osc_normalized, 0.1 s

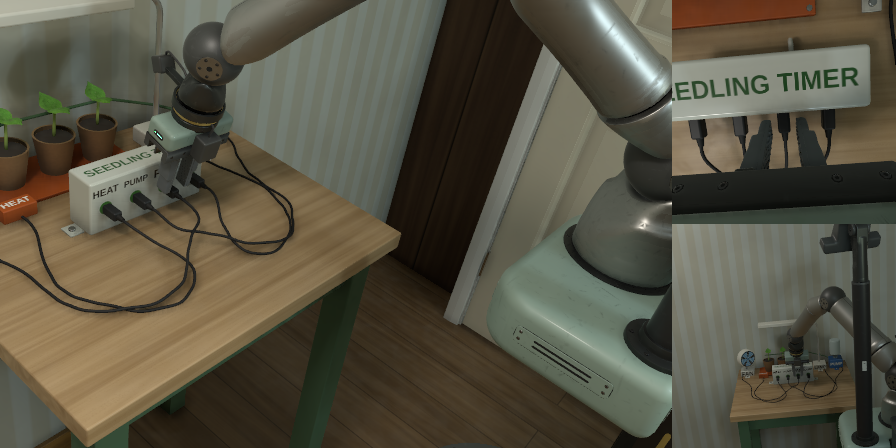R 581 354 842, 26 1 -97, 3 -100 0, 25. Camera -85 917 1390, 46 -69 -56, -74 -64 18

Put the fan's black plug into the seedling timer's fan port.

[-0.062, 0.000, 0.109, 0.002, -0.003, 0.000, 0.50]
